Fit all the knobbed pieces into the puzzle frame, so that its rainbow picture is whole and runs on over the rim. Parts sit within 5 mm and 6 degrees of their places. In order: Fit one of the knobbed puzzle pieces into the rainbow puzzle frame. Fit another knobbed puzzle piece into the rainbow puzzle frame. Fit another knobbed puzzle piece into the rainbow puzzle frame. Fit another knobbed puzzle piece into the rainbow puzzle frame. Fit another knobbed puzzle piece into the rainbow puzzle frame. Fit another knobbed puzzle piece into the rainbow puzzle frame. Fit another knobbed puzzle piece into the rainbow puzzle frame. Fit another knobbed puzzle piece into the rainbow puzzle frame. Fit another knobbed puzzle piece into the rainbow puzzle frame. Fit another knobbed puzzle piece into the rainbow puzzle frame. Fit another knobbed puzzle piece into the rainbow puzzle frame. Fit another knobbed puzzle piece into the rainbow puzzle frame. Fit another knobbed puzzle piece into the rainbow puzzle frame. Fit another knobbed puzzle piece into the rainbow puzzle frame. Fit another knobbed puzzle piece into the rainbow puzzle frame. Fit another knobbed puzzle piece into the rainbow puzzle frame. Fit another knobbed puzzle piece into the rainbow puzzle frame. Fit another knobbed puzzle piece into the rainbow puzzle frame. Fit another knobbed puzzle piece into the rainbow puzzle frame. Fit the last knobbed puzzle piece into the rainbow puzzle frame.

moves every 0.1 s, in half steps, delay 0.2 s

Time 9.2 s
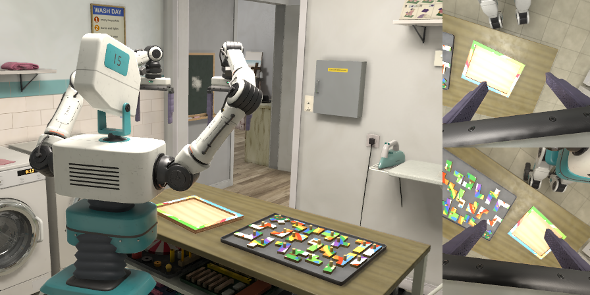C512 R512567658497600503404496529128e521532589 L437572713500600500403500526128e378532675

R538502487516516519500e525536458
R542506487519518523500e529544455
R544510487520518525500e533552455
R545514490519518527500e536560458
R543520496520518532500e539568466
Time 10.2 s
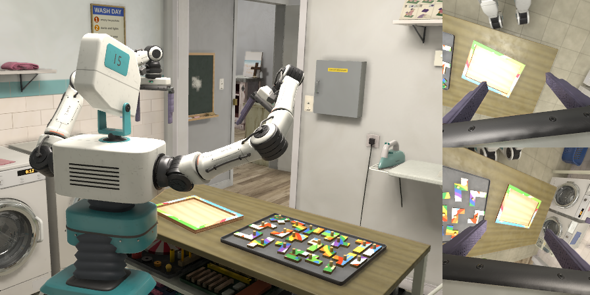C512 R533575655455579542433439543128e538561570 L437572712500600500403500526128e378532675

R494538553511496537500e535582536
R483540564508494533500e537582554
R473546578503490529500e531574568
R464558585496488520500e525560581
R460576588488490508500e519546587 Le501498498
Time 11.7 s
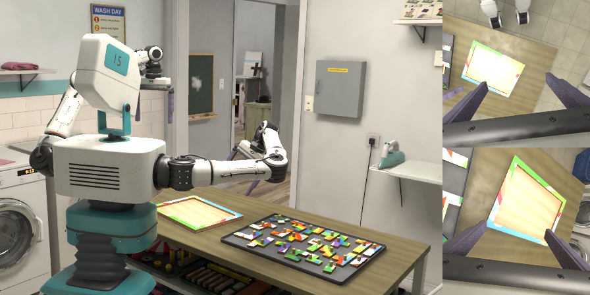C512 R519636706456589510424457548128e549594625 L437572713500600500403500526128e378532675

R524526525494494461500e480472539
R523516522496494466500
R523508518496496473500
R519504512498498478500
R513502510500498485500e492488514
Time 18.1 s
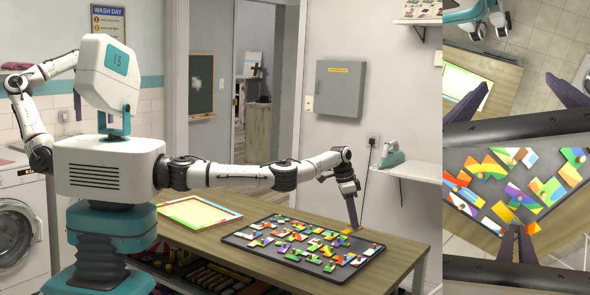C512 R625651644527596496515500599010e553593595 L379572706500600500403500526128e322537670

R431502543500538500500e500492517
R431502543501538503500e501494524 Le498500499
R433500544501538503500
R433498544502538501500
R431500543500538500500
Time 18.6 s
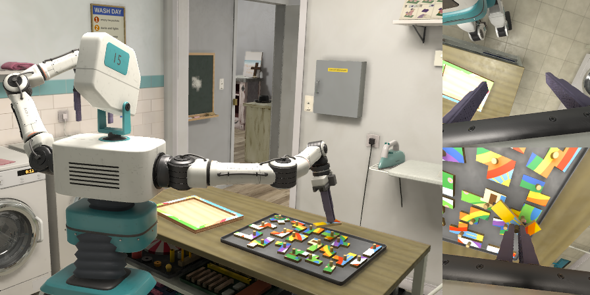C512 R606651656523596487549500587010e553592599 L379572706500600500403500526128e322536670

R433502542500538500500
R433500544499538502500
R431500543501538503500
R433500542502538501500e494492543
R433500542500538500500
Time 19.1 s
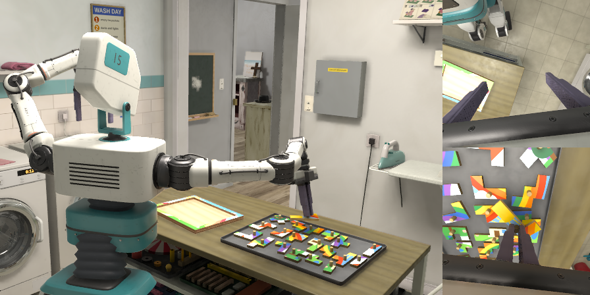C512 R587651668517596479576500564010e552592609 L380572706500600500403500526128e322536670

R433498544500538500500
R430500545500538500500
R431502543500538500500
R433502542502536501500
R433500542502538501500
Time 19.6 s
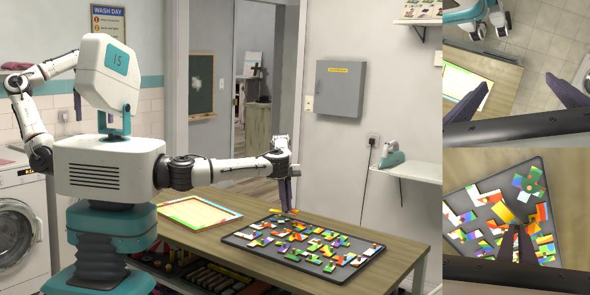C512 R568651680509596475594500533010e550591622 L380572706500600500403500526128e322537670

R433498544500538500500
R433500544500538500500
R433500544502538501500
R433500544502538501500
R433500544500538500500
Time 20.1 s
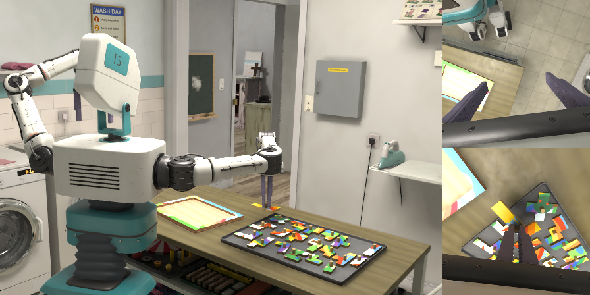C512 R550651692500596474600500498010e546591634 L380572706500600500403500526128e322537670

R433500544500536500500e477498540
R433500544500536500500e476498538
R433500544502538501500e478498534
R433500544502538501500
R433500544500538500500
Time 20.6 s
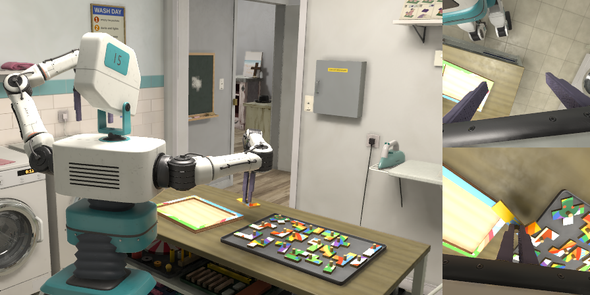C512 R531651704490596475593500463010e539591645 L379572706500600500403500526128e322536670

R433500544500538500500
R433500544502538501500
R433500544502538501500
R433500544500538500500
R433500544500538500500
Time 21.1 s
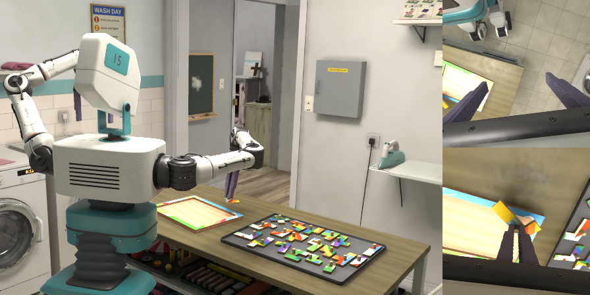C512 R512651716482597481573500432010e532592654 L380572706500600500403500526128e322537670

R433500544500538500500
R433500544502538501500
R433500544502536501500
R435500545500536500500
R433500544500538500500
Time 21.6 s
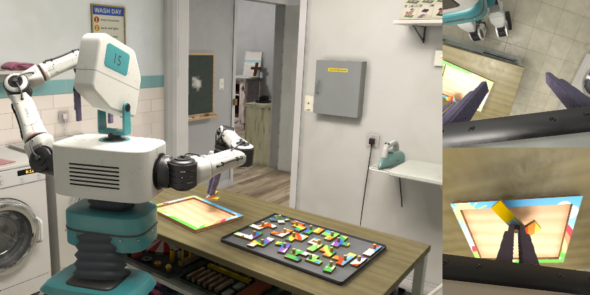C512 R493651729477597489545500410010e524592662 L380572706500600500403500526128e322537670

R433500544500538500500
R435500545502538501500
R435504545502538501500
R440510541500534500500
R450516534500528500500
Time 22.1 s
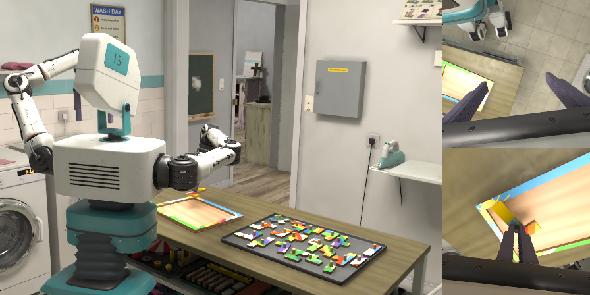C512 R475651741474596498510500401010e513592669 L380572706500600500403500526128e322537670

R464522524502520501500
R479524515502512501500
R491516507500506500500
hold
hold
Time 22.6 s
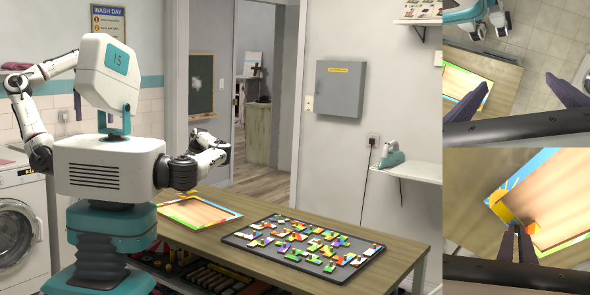C512 R464657748474596503490500401010e503594674 L380572706500600500403500526128e322537670

hold
R499518497
R497534497
R499534497
R501524498
R501518503
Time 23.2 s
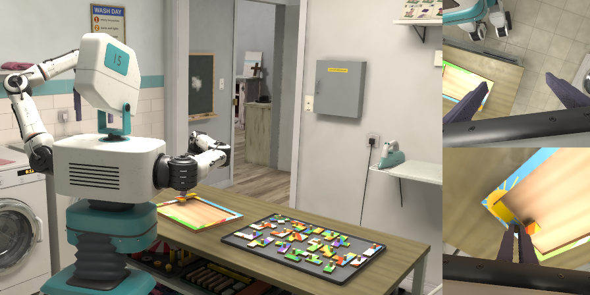C512 R464660748474596503490500401010e503596674 L380572706500600500403500526128e322537670

R501514503
R499508502
hold
hold
hold
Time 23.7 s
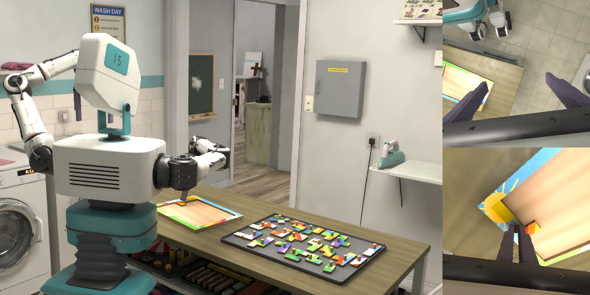C512 R464665748474596503490500401010e503598674 L380572706500600500403500526128e322537670

R500504500500500500516
hold
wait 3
R500498500
R501486498
R501464498500498500500
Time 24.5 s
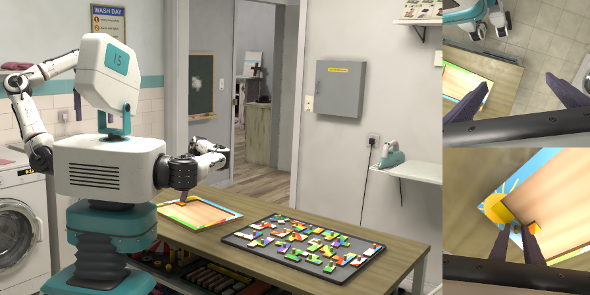C512 R464665748474596503490500401026e503599674 L380572706500600500403500526128e322537670

R515452480501492498500
R535456450500480496500
R554468425500470496500
R560482416500466496500
R560494414500466496500
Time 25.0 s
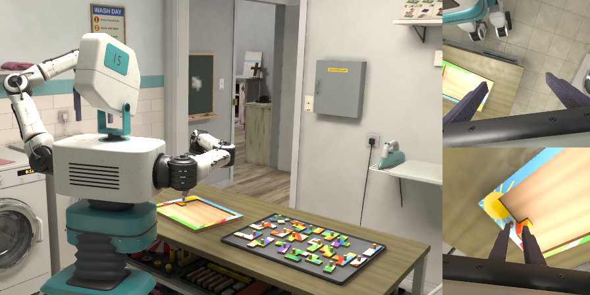C512 R467657742475597501497500400026e510594671 L379572706500600500403500526128e322537670

R561500412498464495500
R563502413498464495500
R563502413500466494500
R561502412500466494500
R561502412500464496500
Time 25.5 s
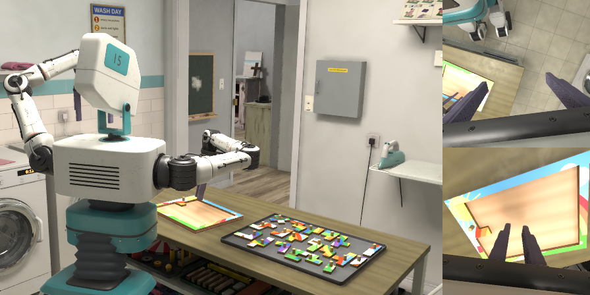C512 R484654719481598495529501404026e531593656 L380572706500600500403500526128e322537670

R560500414501464496500e548494424
R560502414501466496500e541490424
R560502414502466494500e537498420 Le503502499
R561500417502466494500e534504417
R561500417501466496500e527502412
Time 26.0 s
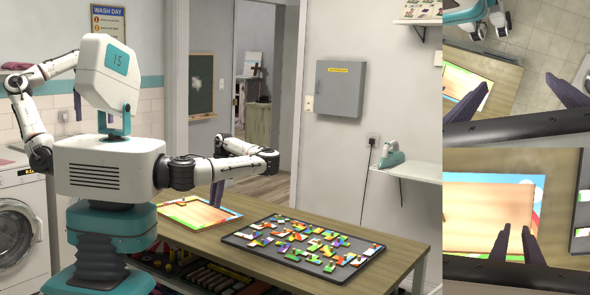C512 R501655696488599493558501419026e545592635 L380572706500600500403500526128e322537670

R560502416501466496500
R560502416501466496500
R560500416503466497500
R560502416503466497500
R559502418503466497500
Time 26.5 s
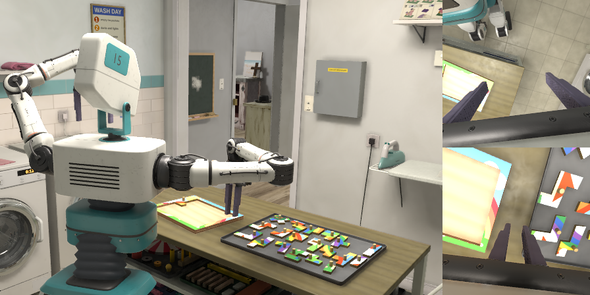C512 R518655672495600493582500442026e552593609 L380572706500600500403500526128e322537670

R559502418503466497500
R559504418505468498500
R557510424505470498500e469504399
R549514431503472499500e467508416
R536518448503478499500e473504439 L500500500
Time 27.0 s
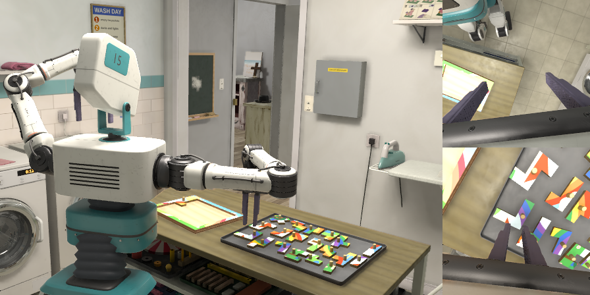C512 R534656649499600498596501471026e549593577 L380572706500600500403500526128e322537670

R523524468501486498500e483500463
R513520484500492500500e491500484
R505510493
hold
hold
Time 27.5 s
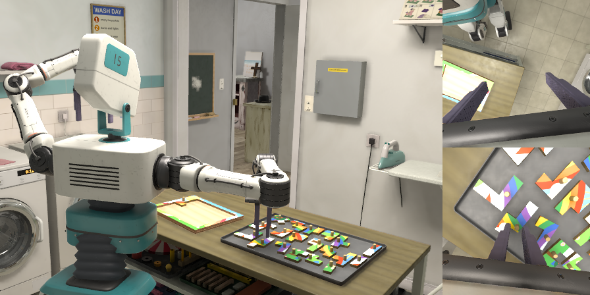C512 R543661637499600500599501488026e542594562 L380572706500600500403500526128e322537670

hold
R500516500
R500530500
R501528498
R501516498501500498500
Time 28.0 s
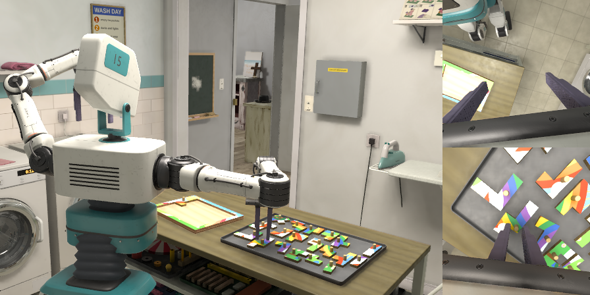C512 R543663637499600500599500488026e542594562 L379572706500600500403500526128e322537670

R500506500
hold
hold
R500500500500500500474
hold
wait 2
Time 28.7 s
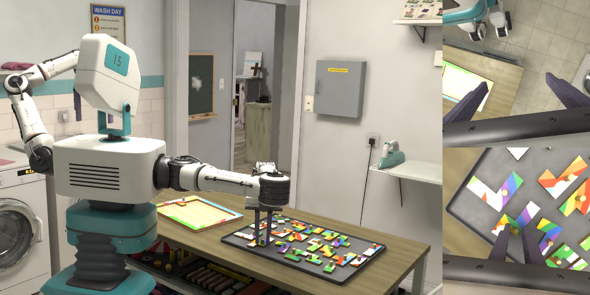C512 R543667637500600500599500488026e542594562 L380572706500600500403500526128e322537670

hold
hold
R500486500
R500462500
R488446513500506500500
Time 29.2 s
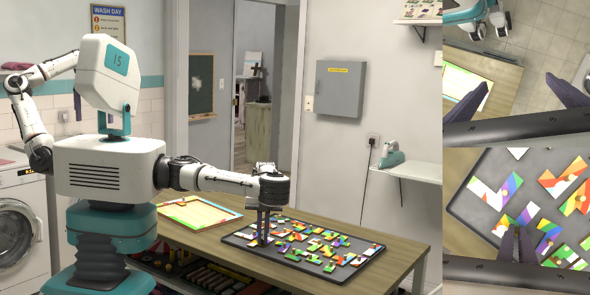C512 R543666637500600500599500488010e542594562 L380572706500600500403500526128e322537670

R468440532499518502500
R452450550497528501500
R441472560498534499500
R437490565500536500500
R437496565502538501500
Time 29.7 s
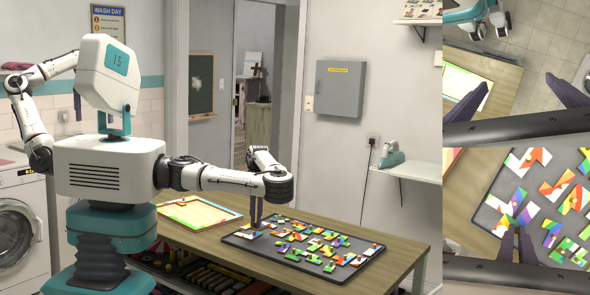C512 R536653645500600499596500473010e546594569 L380572706500600500403500526128e322537670

R437500565502538501500
R436500567502538501500
R436500567502538501500e508492598 Le499500502
R435500564500536500500
R437500565500536500500
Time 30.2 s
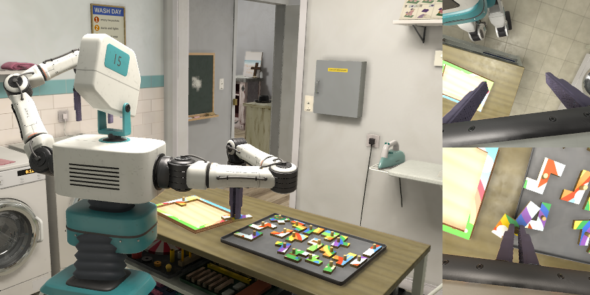C512 R518652663500600500581500441010e552594595 L380572706500600500403500526128e322537670

R437500565502538501500
R436500567502538501500
R436500567502538501500
R437500565502538501500
R437500565502536501500e463490582
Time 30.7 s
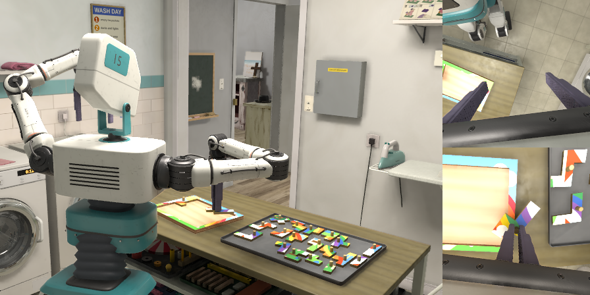C512 R500652681500600499555499417010e550592623 L380572706500600500403500526128e322537670

R435500564502536501500
R437498565502538501500
R437500565502538501500
R437502565502536501500
R436500567500536500500
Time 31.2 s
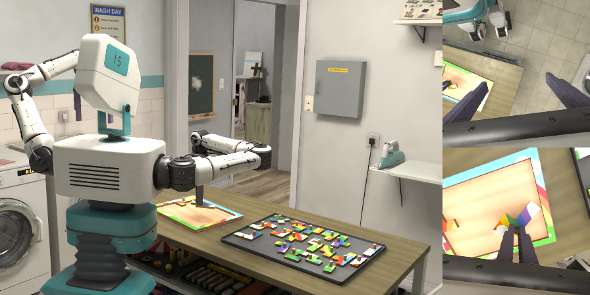C512 R483652699500600499522499403010e539590646 L379572706500600500403500526128e322537670

R436500567500536500500
R437500565502536501500
R437502565504536501500
R440506562502534501500
R445512556503530499500
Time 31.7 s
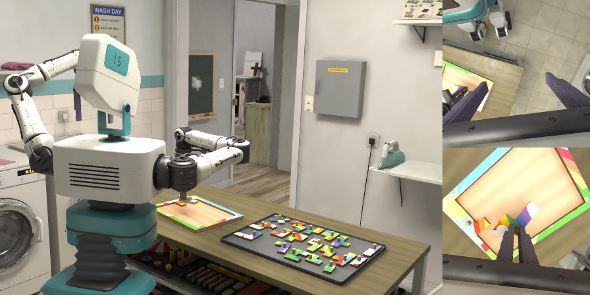C512 R465652717500600499488499401010e521590664 L379572706500600500403500526128e322537670

R459518542503524499500
R476524527502516501500
R488522514502508501500
hold
hold
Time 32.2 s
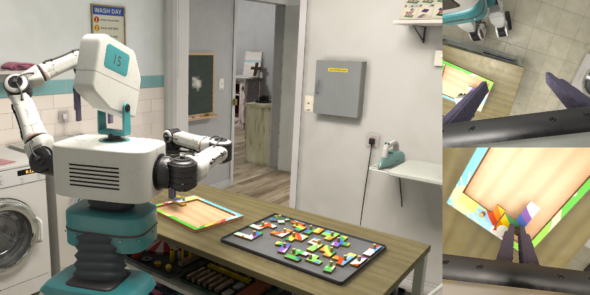C512 R454657729500600500465500406010e504592673 L379572706500600500403500526128e322537670

hold
hold
R500518500
R502534501
R502532501
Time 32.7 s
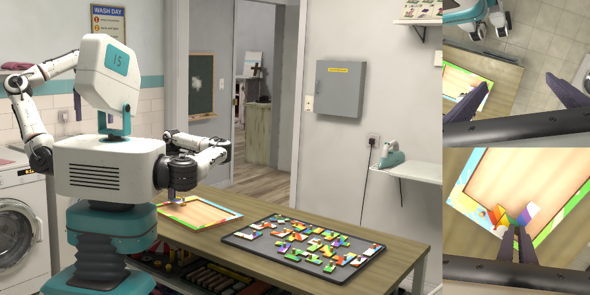C512 R453658729500600500465500406010e504592673 L380572706500600500403500526128e322537670

R500522500
R500518500
R501514503
R501508503
hold
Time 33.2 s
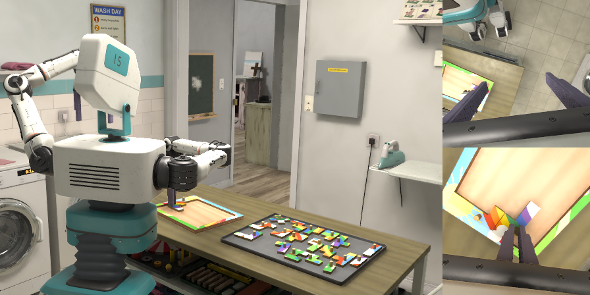C512 R454665730500600500465500406010e504596673 L380572706500600500403500526128e322537670

hold
R500502500500500500516
hold
hold
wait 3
R500486500
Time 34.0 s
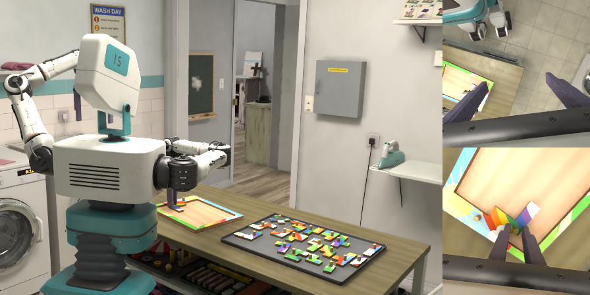C512 R454666730500600500465500406026e504596674 L380572706500600500403500526128e322537670

R503462499
R523452490
R556456473
R582470462499502502500
R593482457
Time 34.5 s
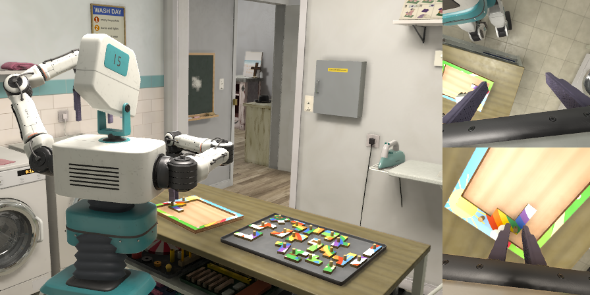C512 R457658728500600500465500406026e506593673 L379572706500600500403500526128e322537670

R595494456498502499500
R595498456498502499500
R595500456
R593502456498502499500
R593502456
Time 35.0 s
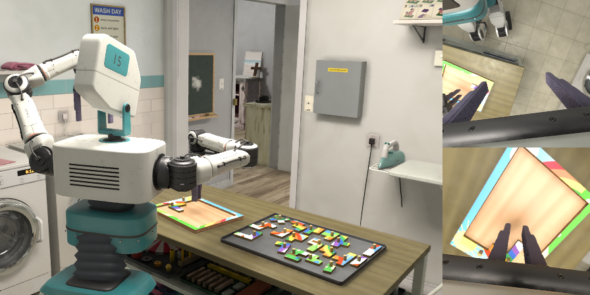C512 R483655716499600501463500407026e528592659 L379572706500600500403500526128e322537670

R595500456498502499500e549494431
R595500456500502500500
R595500456500502500500
R594500458
R593500457498502499500
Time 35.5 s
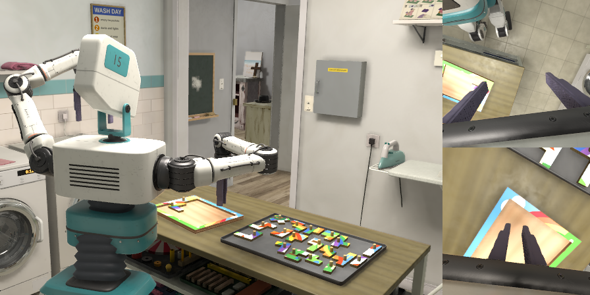C512 R509655704499600501462500408026e543592639 L379572706500600500403500526128e322537670

R595500456498504499500
R595502456
R595502456501502498500
R595500456501502498500
R593500456498502499500e508496449
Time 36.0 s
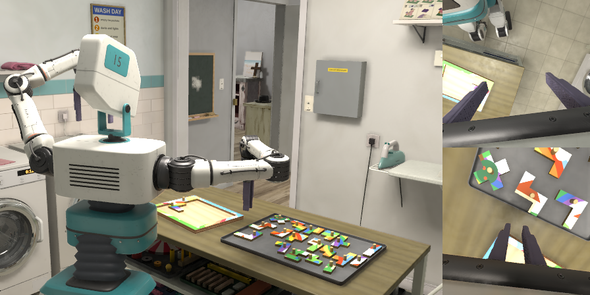C512 R536655692499600500460500408026e550593620 L380572706500600500403500526128e322537670

R594500458498502499500e505494457
R594500458
R595502456501502498500
R595500456501504498500
R595500456
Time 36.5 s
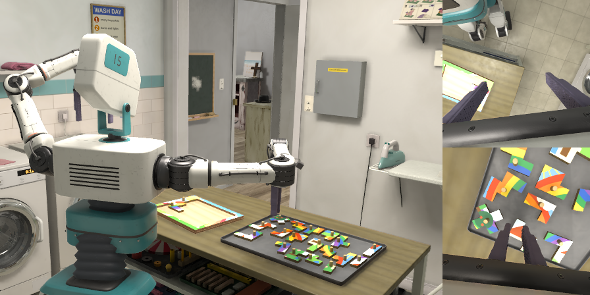C512 R562655680499600500458500409026e553593607 L380572706500600500403500526128e322537670

R593500457
R593502457500502500500
R595502456
R595504456499502497500
R589508460499502497500
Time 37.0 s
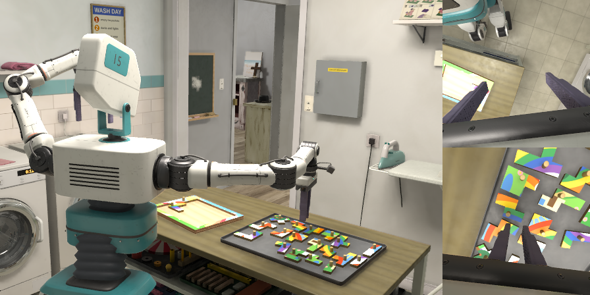C512 R588656668499600500456500410026e553593602 L379572706500600500403500526128e322537670

R578514467
R560520474501502498500
R538524485
R519518495
R507508499499500497500
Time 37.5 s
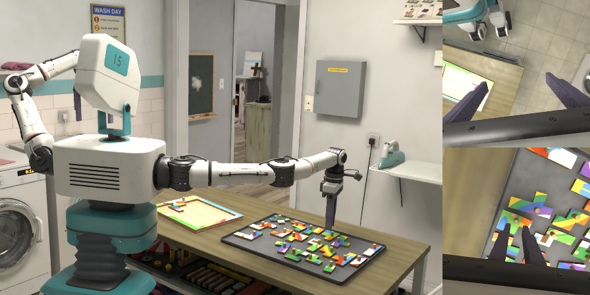C512 R608659658499600500455500411026e552594608 L380572706500600500403500526128e322537670

hold
hold
R500518500
R500532500
R499528502
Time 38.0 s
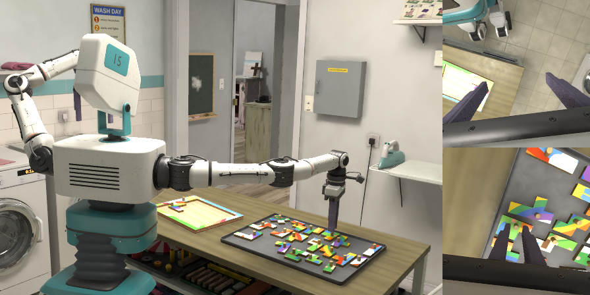C512 R610661658500600500455500411026e552595610 L379572706500600500403500526128e322537670

R499516502
hold
hold
R500500500500500500474
hold
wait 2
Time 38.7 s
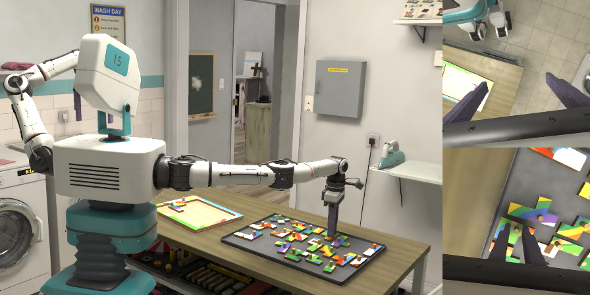C512 R610667658500600500455500411026e552596610 L380572706500600500403500526128e322537670

hold
hold
R500496500
R500474500
R497450501500498500500
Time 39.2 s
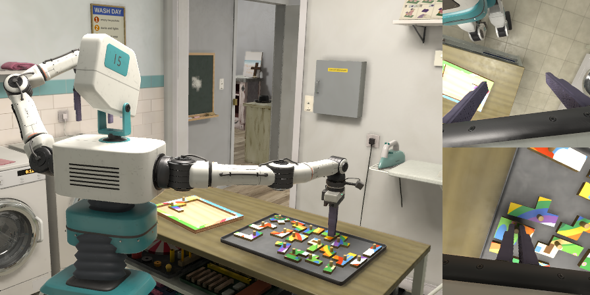C512 R610667658500600500455500411010e552596610 L380572706500600500403500526128e322537670

R477440510500488500500
R452442522500476500500
R438460527500468500500e499486470
R430482530499464502500e500492474
R427494531499462502500e499498480
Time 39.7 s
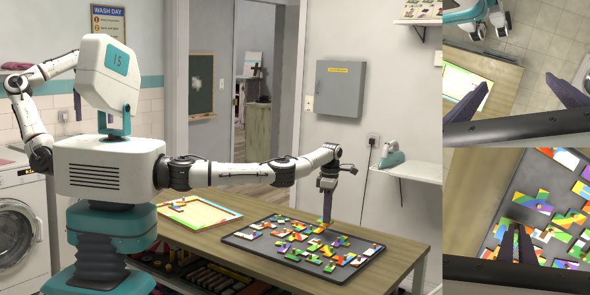C512 R603653661501600500466500406010e553593606 L380572706500600500403500526128e322537670

R427500531499462502500
R427500531501464503500
R429500532501464503500
R429500532499462502500
R426500533500462500500
